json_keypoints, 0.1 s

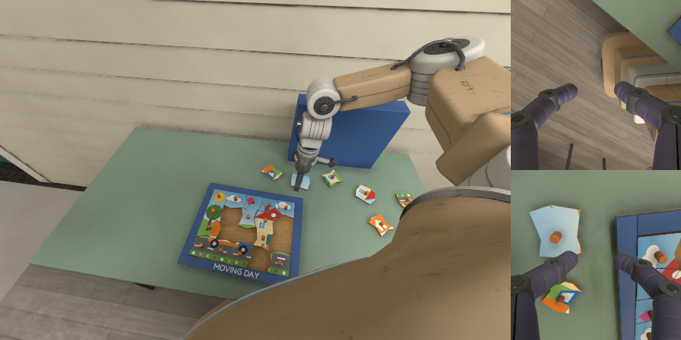R 342 -369 73, 0 0 -100, -62 78 1, 34, tips 0 -26 146, 0 25 147. L 319 288 327, 0 -1 -100, -4 -100 1, 35, tips 0 26 146, 0 -26 146. Base. Head -31 52. Camera 85 -40 628, 53 -32 -78, -52 -85 0
{"right": {"points": [342.4, -369.3, 192.9, 358.8, -390.0, 72.8, 325.2, -347.5, 73.1], "thumb": [0.0, -25.8, 146.2], "index": [0.0, 25.0, 147.0]}, "left": {"points": [319.6, 288.9, 446.7, 318.0, 260.5, 326.9, 320.3, 315.6, 326.5], "thumb": [0.0, 26.2, 145.7], "index": [0.0, -25.6, 146.5]}, "base": [0.0, 0.0, 0.000], "head": [-0.547, 0.899]}

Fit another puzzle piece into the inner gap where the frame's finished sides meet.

{"right": {"points": [363.8, -408.2, 192.1, 380.6, -429.2, 72.0, 346.6, -387.0, 72.1], "thumb": [0.0, -25.4, 146.2], "index": [0.0, 25.5, 147.0]}, "left": {"points": [319.6, 288.3, 446.9, 318.1, 259.9, 327.0, 320.4, 315.4, 326.7], "thumb": [0.0, 27.0, 145.8], "index": [0.0, -25.7, 146.4]}}
